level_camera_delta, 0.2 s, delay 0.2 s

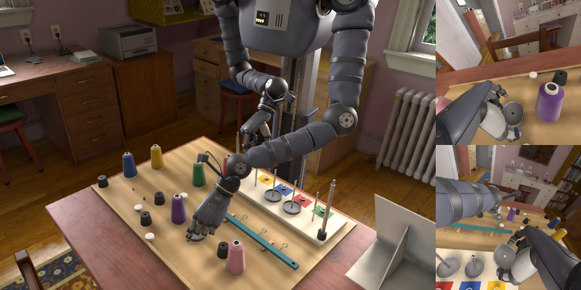R 124 583 903, 14 94 -32, -92 0 -39, 35, tips 16 12 124, 15 80 125, 6 45 63, -10 43 56, -22 42 50. L -64 707 698, -30 94 15, 46 0 89, 49, tips 15 -3 124, 15 -90 126, 6 -44 74, -10 -41 66, -21 -39 60. Base. Camera 746, 0 52 85, 100 1 0

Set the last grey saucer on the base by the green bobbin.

R500517500499500501485t501516498i501485498r500499501l500500500 L500514500500500500492t500494500i500506500m500500499r500500500l500500500 B500500500
